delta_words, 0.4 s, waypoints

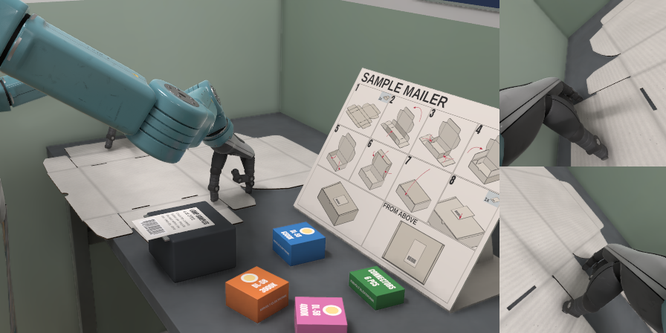R -34 515 1212, -7 100 -5, 76 8 64, 49, tips 15 3 124, 15 90 125, 6 44 74. L -306 517 1548, -4 100 -4, -65 -5 -76, 67, tips 15 12 123, 15 -97 126, 6 -43 75. Base. Camera 533, 0 36 93, 100 0 0

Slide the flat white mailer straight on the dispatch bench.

R left 9 up 19 near 1 tipnear 1 ccw 1 tipleft 1 close 13t501509489i501489484m500500500 L right 7 up 19 near 5 tipnear 1 cw 2 close 3t500500500i501506501m500500500 B500500500
